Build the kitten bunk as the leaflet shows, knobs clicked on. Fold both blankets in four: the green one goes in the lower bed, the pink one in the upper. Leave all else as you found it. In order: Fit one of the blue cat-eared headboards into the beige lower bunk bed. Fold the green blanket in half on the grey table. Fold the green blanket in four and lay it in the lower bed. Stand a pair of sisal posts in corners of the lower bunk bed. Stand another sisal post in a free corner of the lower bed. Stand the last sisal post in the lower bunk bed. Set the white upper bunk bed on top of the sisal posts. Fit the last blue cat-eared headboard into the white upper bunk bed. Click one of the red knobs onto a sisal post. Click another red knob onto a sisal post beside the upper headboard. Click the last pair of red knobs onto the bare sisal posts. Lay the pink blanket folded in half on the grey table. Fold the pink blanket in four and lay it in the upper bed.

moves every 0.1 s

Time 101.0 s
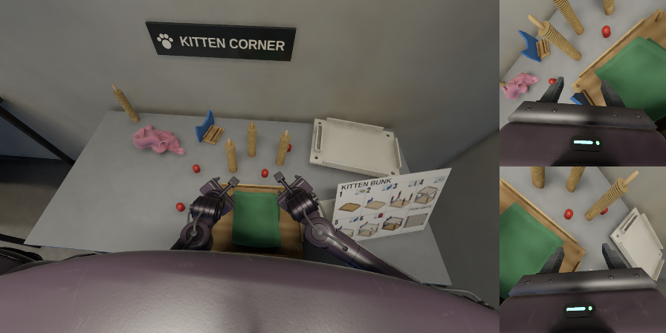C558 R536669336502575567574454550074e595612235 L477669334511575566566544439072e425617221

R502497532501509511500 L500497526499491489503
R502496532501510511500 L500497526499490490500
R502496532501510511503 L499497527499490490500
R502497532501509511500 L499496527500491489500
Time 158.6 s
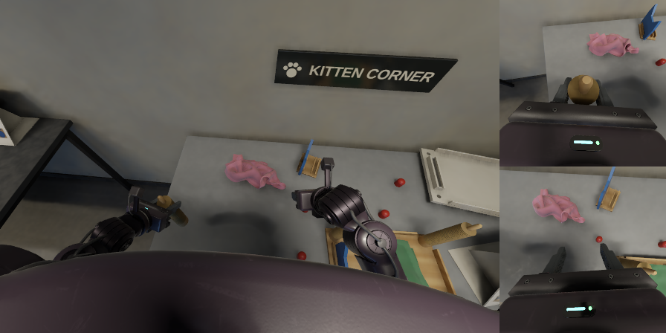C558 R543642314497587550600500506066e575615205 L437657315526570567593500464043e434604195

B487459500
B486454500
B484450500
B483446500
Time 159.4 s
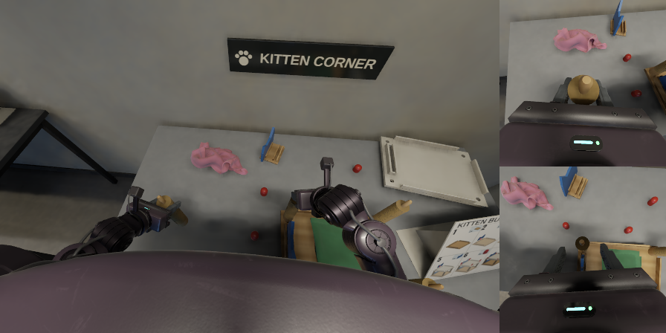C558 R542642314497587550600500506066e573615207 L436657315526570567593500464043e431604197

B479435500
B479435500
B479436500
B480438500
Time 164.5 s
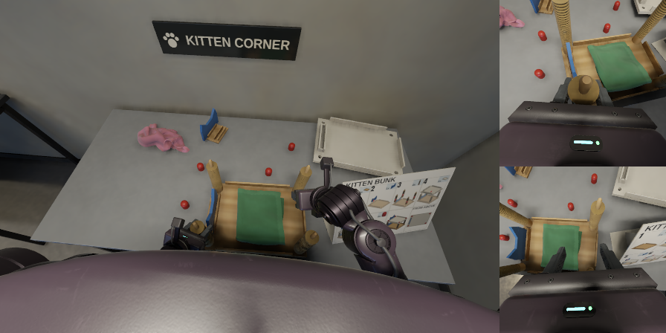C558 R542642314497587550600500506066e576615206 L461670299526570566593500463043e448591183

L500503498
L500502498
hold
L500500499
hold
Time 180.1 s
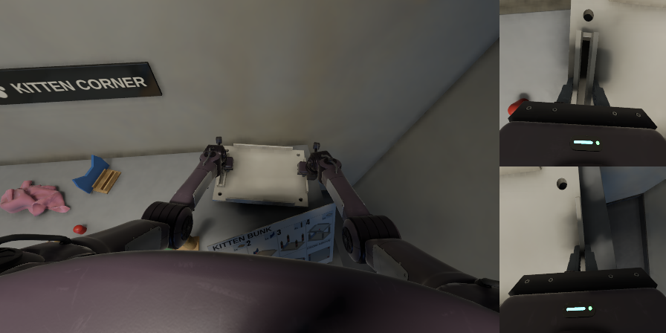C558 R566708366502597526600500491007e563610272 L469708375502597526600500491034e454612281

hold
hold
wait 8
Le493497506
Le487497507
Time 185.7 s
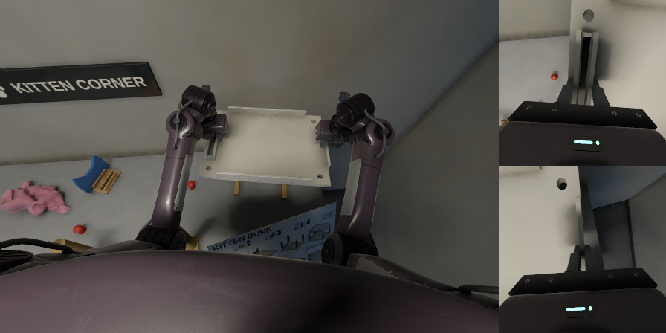C558 R565641358502597526600500491007e551616263 L469641367502597525600500491034e450618270

hold
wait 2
B498501500
B494505502
B488510503
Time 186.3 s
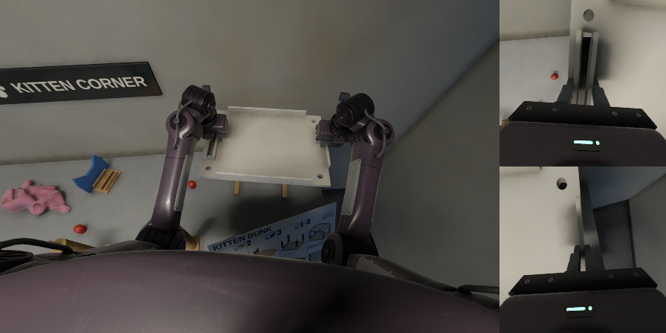C558 R565641358502597525600500491007e550616262 L469641367502597525600501491034e449618269

B482515505
B475519506
B470523508
B465527509
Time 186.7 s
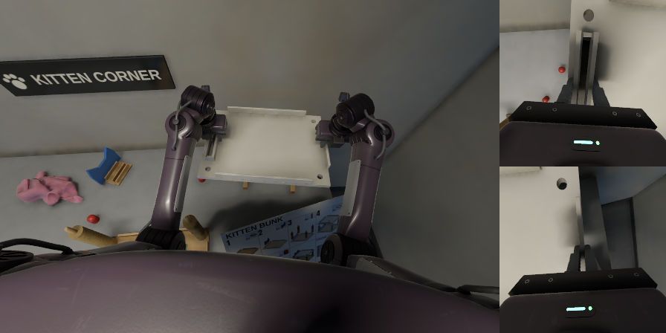C558 R565641358502597526600500491007e550616262 L469640366502597525600500491034e449618268

L499497498 B461531510
B457534511
B453536512
B450538513
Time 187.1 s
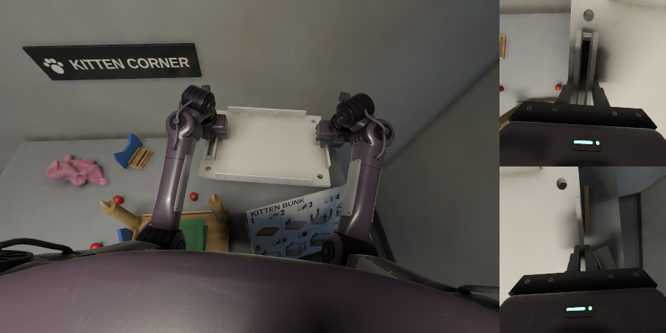C558 R565641358502597525600500491007e550616262 L469641366502597525600501491034e449618269

B448540513
B447542514
B445543514
B445543514
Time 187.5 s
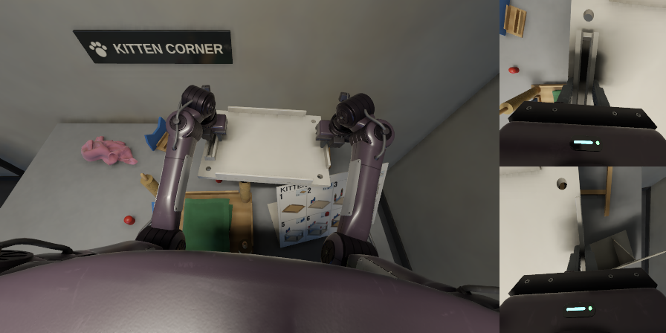C558 R565641358502597526600500491007e551616263 L469641367502597525600500491034e450618269

B446542514
B447541514
B449539513
B451538512
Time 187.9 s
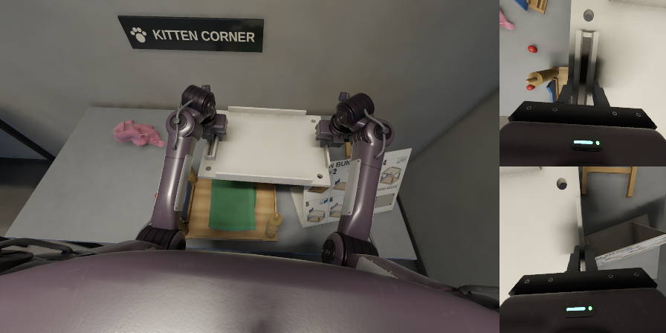C558 R565641358502597526600500491007e552616263 L469641367502597525600500491034e450618270

B454536512
B458533511
B463529510
B467526508
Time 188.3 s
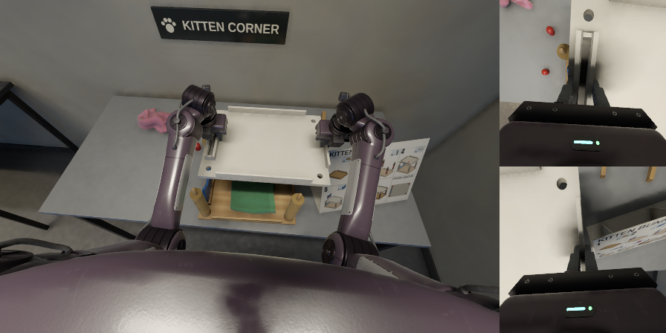C558 R566641359502597526600500491007e552616264 L469641367502597525600500491034e451618271

B472522507
B478517506
B483513505
B489508503
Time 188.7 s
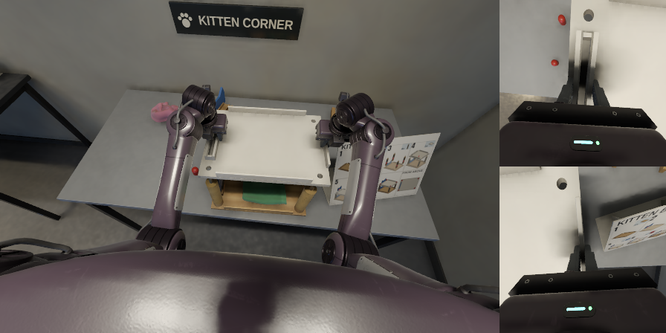C558 R566641359502597526600500491007e552616264 L470641367502597525600500491034e450618271

B495504501
hold
hold
hold
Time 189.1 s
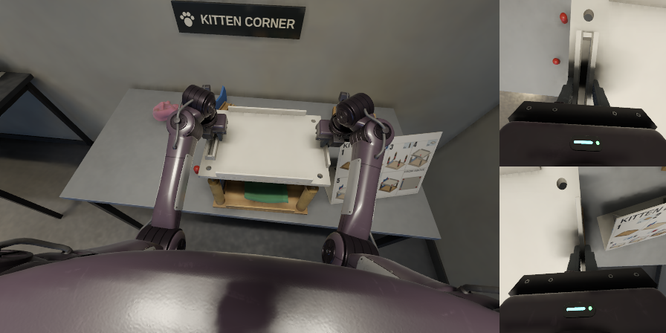C558 R565641359502597526600500491007e551616263 L469641367502597525600500491034e450618270

hold
hold
hold
hold
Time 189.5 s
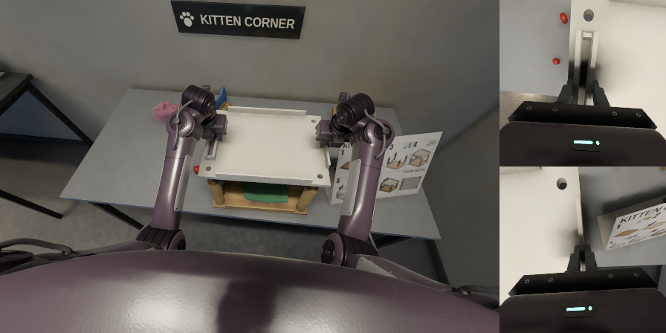C558 R565641358502597526600500491007e551616263 L469640367502597525600500491034e450618270

hold
hold
R500499498 L500498499
R500500498 L500500499
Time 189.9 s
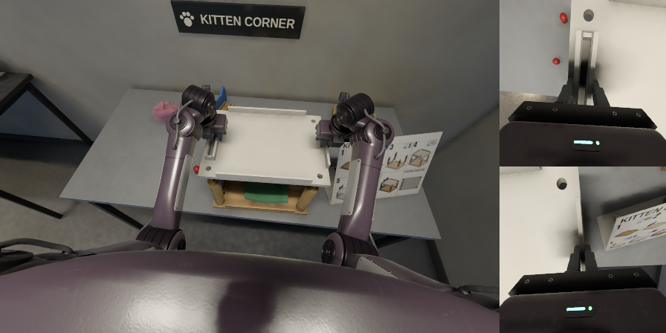C558 R565641358502597526600500491007e551616263 L469641367502597525600500491034e449618269

R501502499 L500502499
R501503500 L500503499
R501504500 L500504500
R501504499 L500504501500500499500
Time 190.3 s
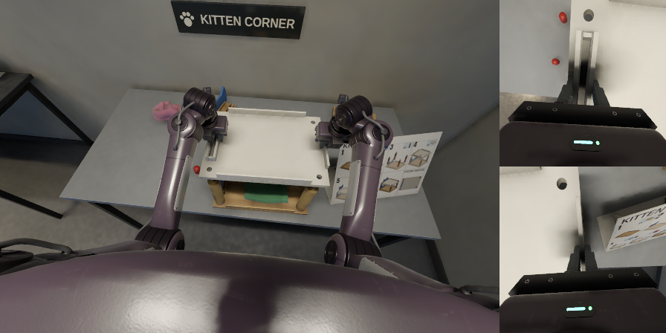C558 R566644359502597526600500491007e553616263 L469643368502597525600500491034e449618270

R501504499 L500504500
R501504499 L499503499
R501504498 L499504498
R501504498 L499504498
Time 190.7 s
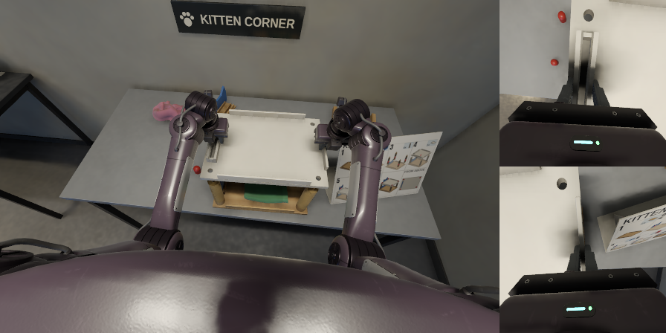C558 R566647359502597526600500491007e555616262 L470646368502597525600500491034e448618269

R501503498 L499502498
R501501498 L499500498
L499499498
hold
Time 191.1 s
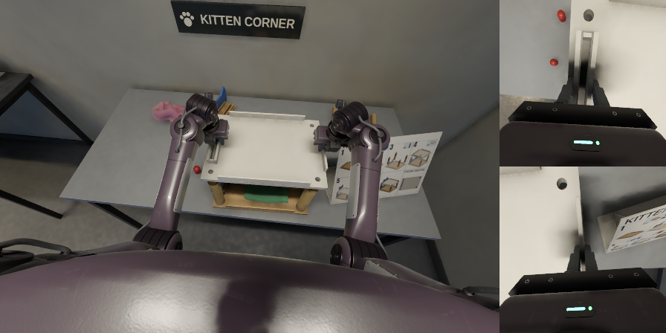C558 R566648359502597526600500491007e556617261 L470648368502597525600500491034e448618269

hold
R500498497 L499498498
R500499497 L499499498
R501501498 L499500498
R501501498 L499501498501500499500
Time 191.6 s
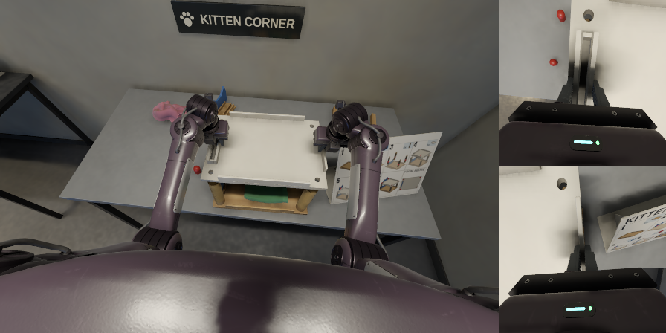C558 R566649359502597526600500491007e556617261 L470649368502597525600500491034e448618269

R500501497501500499500 L498501498
R500502497 L498501498
R501502497 L498501498
R501501498 L499501498
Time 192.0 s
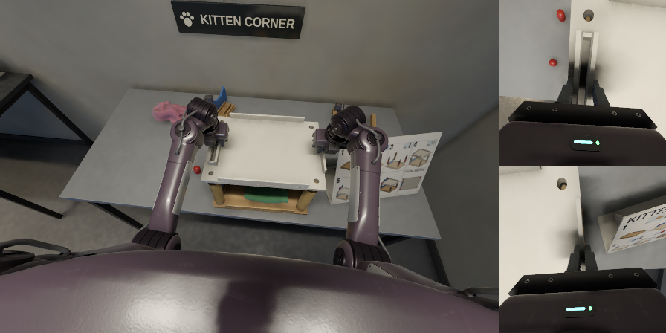C558 R566651359503596526600500491007e558617260 L469651368503597526600500491034e447619268

R501500498 L499500498
R501500498 L499499498
hold
hold
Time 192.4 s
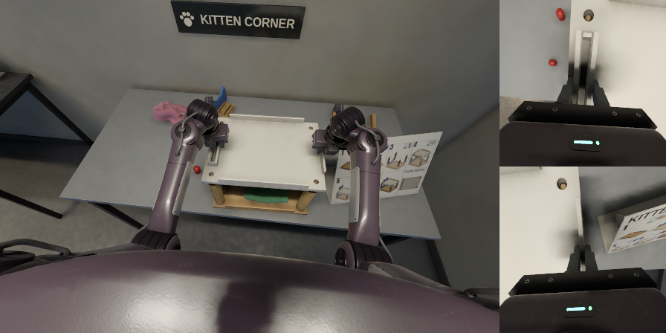C558 R566652359503596526600500491007e558617260 L469652368503597526600500491034e447619268

hold
R501498498 L498498498
R501500498 L499499499
R501502498 L499501499
R501503498 L499502498
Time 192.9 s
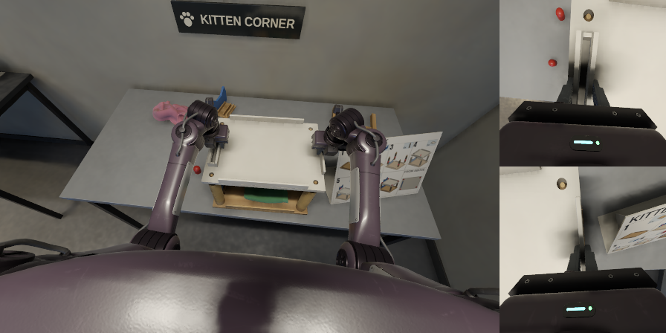C558 R566653359503596526600500491007e559617259 L469653368503597526600500491034e446619268

R501504497 L499503498
R501504497 L499504498
R501504498 L499504498
R501505498 L499504498
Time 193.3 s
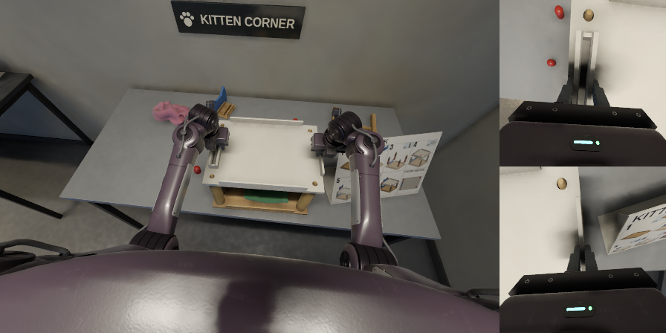C558 R566656359503596526600500491007e561618259 L470656368503597526600500491034e446619267

R501505498 L498503499
R501504498 L498503499
R501504498 L499503498
R502504497 L499503498
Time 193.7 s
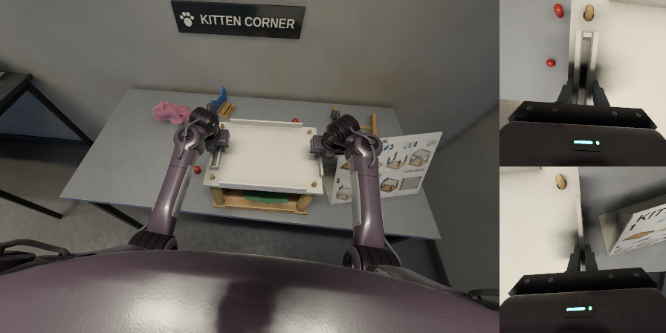C558 R566659359503596526600500491007e562618258 L470659368503597526600500491034e445619267

R501502497 L499501498
R501500498 L498500498
R501499498
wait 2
R501499498 L499498499
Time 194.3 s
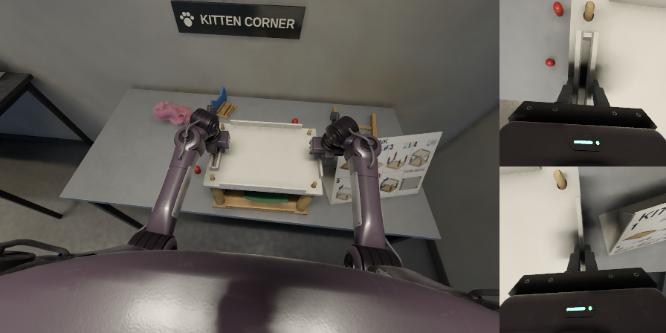C558 R566660359503596526600500491007e563618258 L470660368503597526600500490034e445619267

R501500498 L499499499
R501501498 L499501498
R501502498 L499502498
R501503498 L499503498
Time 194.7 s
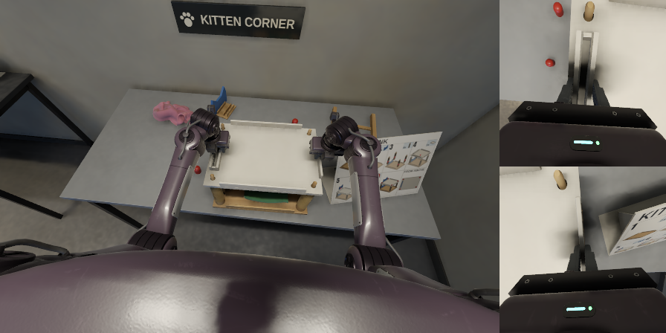C558 R566660360503596526600500491007e563618259 L470661369503597526600500491034e445619268

R501504498 L499504498
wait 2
R501503498 L499503498
R501502498 L499501498
R501500498 L499500498
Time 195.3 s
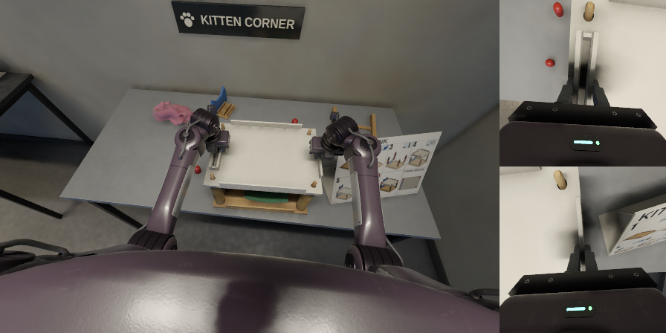C558 R566660360503596526600500491007e563618259 L470660369503597526600500491034e445619268

R501499498 L499499498
hold
hold
R501500498500500500525 L499501498500500500523
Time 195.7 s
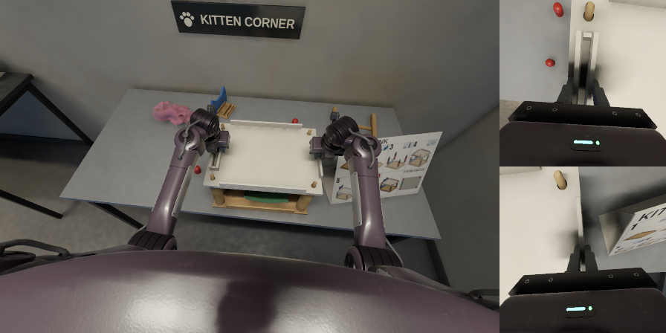C558 R566660359503596526600500491007e563618258 L470660369503596526600500491034e445619267

hold
hold
hold
L499500499
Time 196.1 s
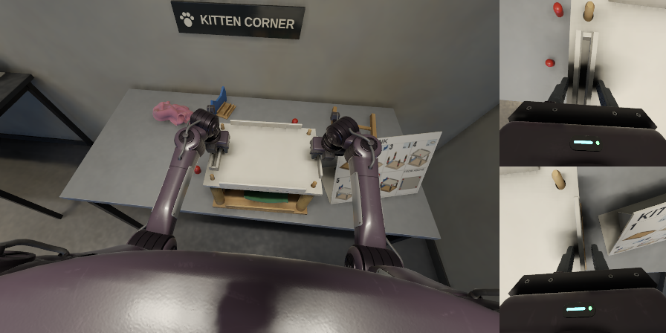C558 R566661359503596526600500491032e563618258 L469661369503596526600500491057e444619268

hold
hold
hold
R500497499 L500497498
R500494498 L500492497501500500500
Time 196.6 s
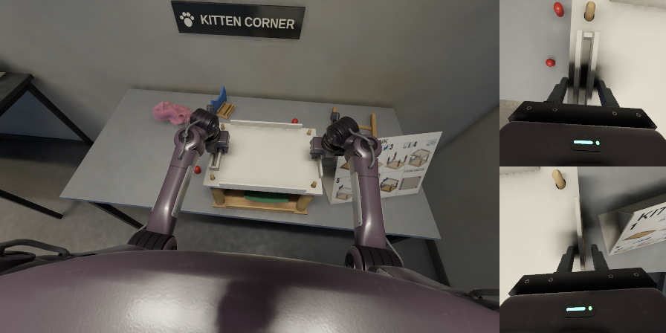C558 R566660359503596526600500491032e563618258 L469660369503597526600500491057e445619268

R499490498 L500486497
R498488498501500500500 L499482497502500500500
R499486498 L499480497503501500500
R499485497501500500500 L499482496503502499497
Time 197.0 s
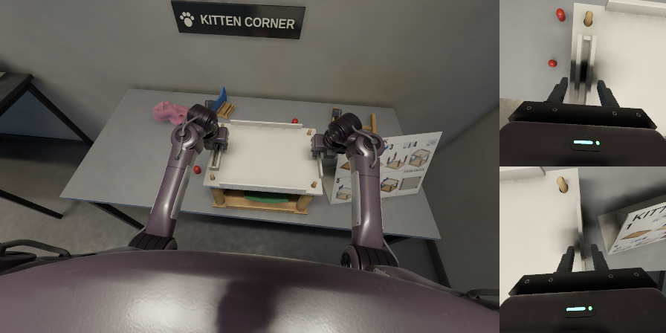C558 R566656359503596527600500491032e561618258 L469653368503596529600500490057e445620266

R499486497502500500500 L498485497503503499500
R500487496503500499508 L496488497504505499500
R501488496503501499500 L496491497505506499500
R501489495503501500517 L495492496505506499495
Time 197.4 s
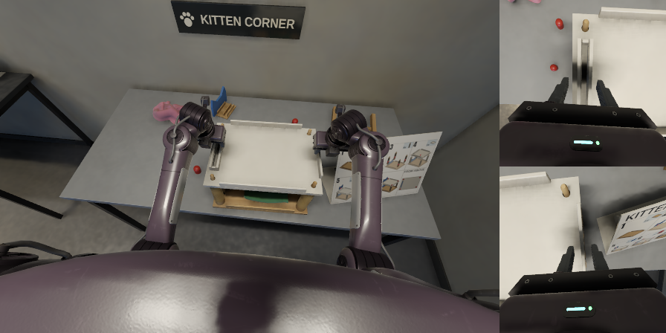C558 R566650358504595531600499490032e559619257 L468648367507594534599499483054e447621263

R502490494504501500500 L495492497505506499500
R502491494505501500525 L495492497505506499500
R502492494505501499500 L495493497505506499500
R502493494504501499500 L496494497505505499497
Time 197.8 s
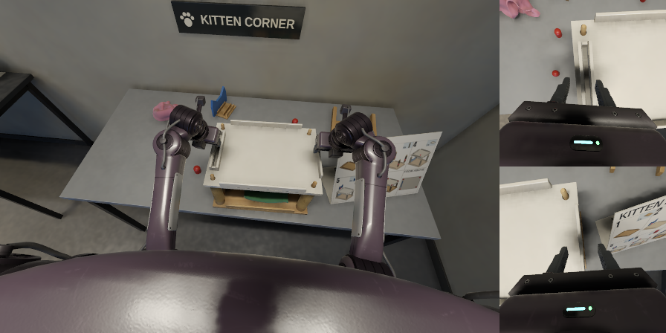C558 R567646356505593537599500489057e559620253 L466645366512591540597499474049e450621259

R502494496503501500503 L497495497504503500500
R501496497502501500500 L498497498502502500500
R500498498 L499498499
hold
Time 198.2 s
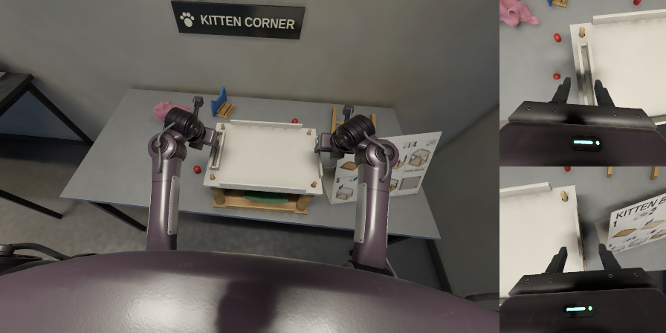C558 R567644355505591540599500487060e559621251 L465643366514589543595500470046e451622257

hold
hold
hold
B503501500
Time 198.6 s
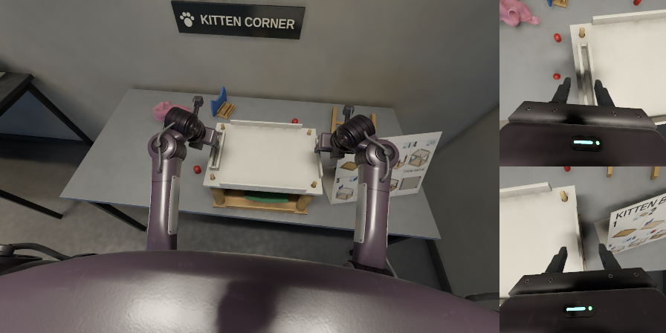C558 R567644355505592540599500487060e559621250 L465643366514589543596500470046e451622257

B508501500
B514502500
L499501502 B519503499
B525505499
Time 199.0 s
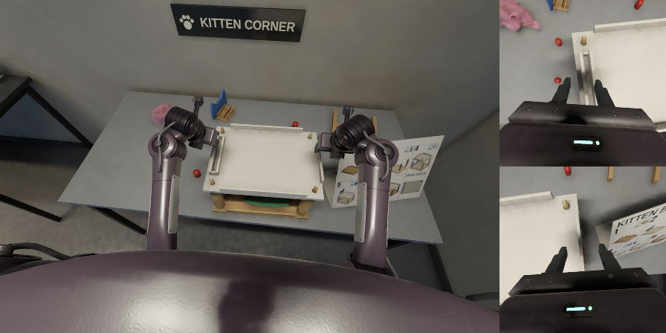C558 R567645356505592540599500487060e559621250 L465643366514589543596500470046e451622257

B530506499
B534506499
B537506499
B541507499
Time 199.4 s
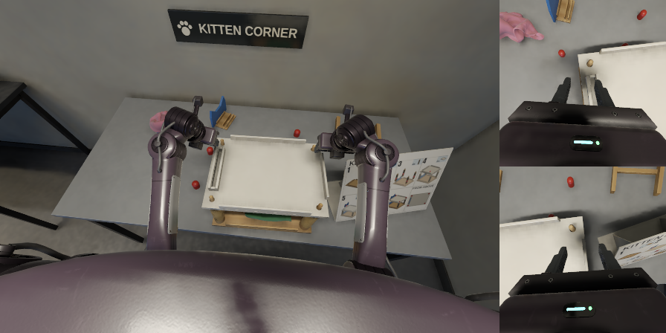C558 R567644355505592540599500487060e560621249 L465643366514589543596500470046e451622255

B544508499
B547508499
B549509499
B550509499
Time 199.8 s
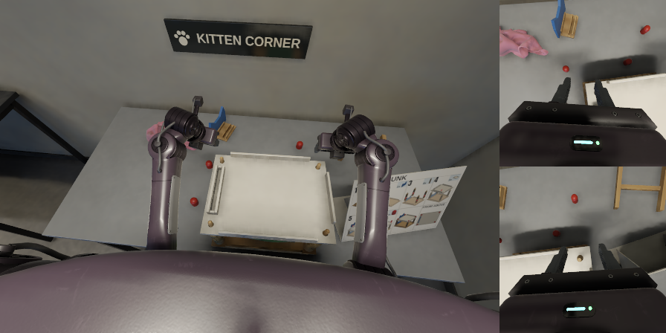C558 R567645355505592540599500487060e559621248 L465643366514589543596500470046e451622254

B550509498
B550509498
B550509499
B549508499
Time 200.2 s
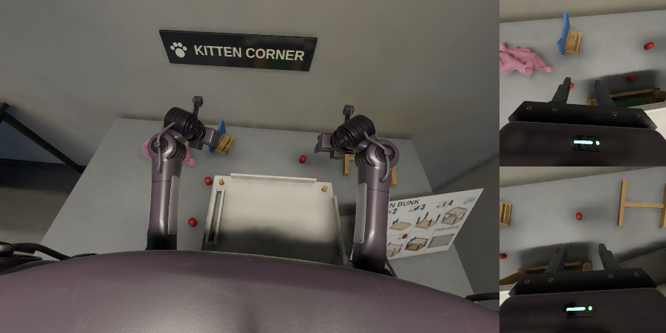C558 R567644355505592540599500487060e559621248 L465643366514589543596500470046e451622254

B548508499
B545508499
B542508499
B538507499
